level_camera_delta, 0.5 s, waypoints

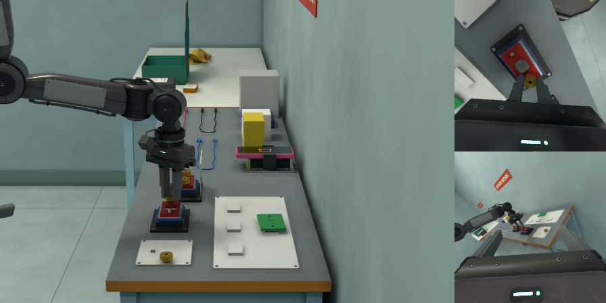R -377 402 1117, 72 7 69, 60 44 -67, 110. L -127 600 1616, 0 100 0, -79 0 61, 23. Base. Camera 651, 0 29 96, 100 0 0

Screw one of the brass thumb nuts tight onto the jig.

R500500500500500500500 L501500500500625499477 B500500500
